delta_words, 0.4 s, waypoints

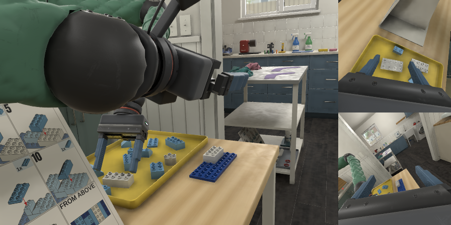R 49 38 423, 55 12 83, 76 33 -55, 110. L -141 264 594, -19 76 -63, -96 0 29, 78. Base. Camera 314, -2 24 97, 100 7 0

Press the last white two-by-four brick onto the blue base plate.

R right 0 tipaway 0 L right 1 down 22 tipaway 0 B500500500
